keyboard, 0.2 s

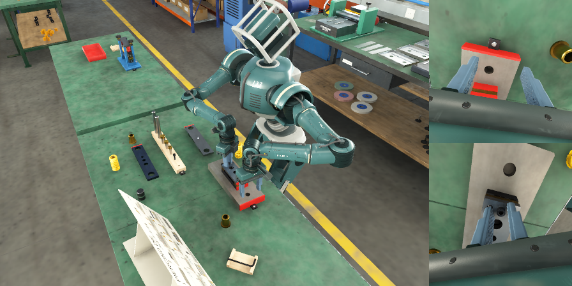R 22 982 1147, 1 100 0, 56 -1 83, 22. L 105 968 953, 0 100 0, -89 0 -46, 66. Base. Camera 1067, -2 61 80, 100 4 0

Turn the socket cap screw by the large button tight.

R> a1 r1 s1 q23
